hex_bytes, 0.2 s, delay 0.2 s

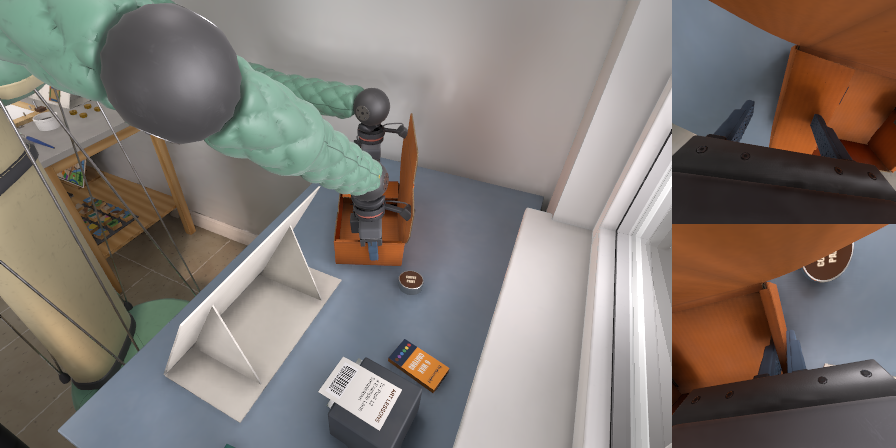R 66 661 679, 9 100 -1, -8 0 -100, 9. L 73 608 916, 0 100 0, -7 0 -100, 80. Base. Camera 700, -2 64 77, 100 4 0

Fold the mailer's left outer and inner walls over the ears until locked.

800800800800800800FFF81F80989E8039B8801B0D800800800
